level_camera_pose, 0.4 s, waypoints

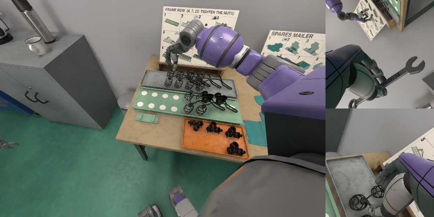R 48 388 559, 0 100 1, -43 -1 90, 43, tips 15 18 124, 23 76 125, 7 76 125, -10 40 66. L -509 318 122, -50 0 87, -87 -1 -50, 7, tips 14 -37 125, 22 -59 126, 4 -60 126, -10 -41 66. Base. Head -30 55. Camera 559, 0 82 58, 100 0 0
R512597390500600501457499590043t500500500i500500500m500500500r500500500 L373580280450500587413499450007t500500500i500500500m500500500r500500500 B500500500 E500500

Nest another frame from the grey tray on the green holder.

R513600394502600505497495600095t500472500i500527500m500528500 L373580280451500587413499451000t502483494i499509497m500508497r500500499
